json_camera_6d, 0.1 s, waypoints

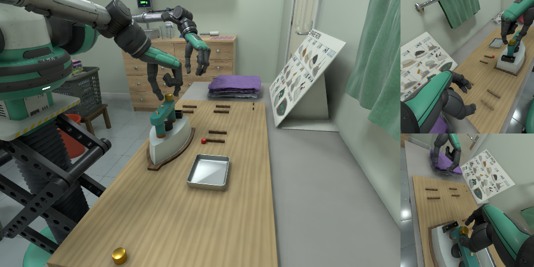R -88 -110 638, 8 87 49, 86 -30 40, 16, tips 15 25 124, 15 69 125, 6 43 74, -10 40 66, -21 39 59. L -23 -235 865, -13 95 29, -74 -29 60, 36, tips 15 -21 125, 24 -73 126, 7 -72 126, -10 -40 66, -21 -39 59. Base. Camera 364, -4 -88 -48
{"right": {"position": [-0.088, -0.110, 0.638], "rotation": [-0.499, -0.388, 0.775, 0.863, -0.303, 0.404], "gripper": 0.016, "thumb": [0.015, 0.025, 0.124], "index": [0.015, 0.069, 0.125], "middle": [0.006, 0.043, 0.074], "ring": [-0.010, 0.040, 0.066], "little": [-0.021, 0.039, 0.059]}, "left": {"position": [-0.023, -0.235, 0.865], "rotation": [-0.654, 0.138, -0.743, -0.745, -0.287, 0.602], "gripper": 0.036, "thumb": [0.015, -0.021, 0.125], "index": [0.024, -0.073, 0.126], "middle": [0.007, -0.072, 0.126], "ring": [-0.010, -0.040, 0.066], "little": [-0.021, -0.039, 0.059]}, "base": [0.000, 0.000, 0.000]}

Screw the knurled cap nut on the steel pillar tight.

{"right": {"position": [-0.088, -0.110, 0.639], "rotation": [-0.494, -0.393, 0.776, 0.866, -0.298, 0.400], "gripper": 0.012, "thumb": [0.015, 0.030, 0.124], "index": [0.015, 0.065, 0.125], "middle": [0.006, 0.044, 0.073], "ring": [-0.010, 0.041, 0.065], "little": [-0.021, 0.039, 0.059]}, "left": {"position": [-0.023, -0.234, 0.865], "rotation": [-0.650, 0.145, -0.746, -0.749, -0.285, 0.598], "gripper": 0.037, "thumb": [0.015, -0.021, 0.125], "index": [0.024, -0.073, 0.125], "middle": [0.007, -0.072, 0.126], "ring": [-0.010, -0.040, 0.066], "little": [-0.021, -0.039, 0.060]}, "base": [0.000, 0.000, -0.001]}
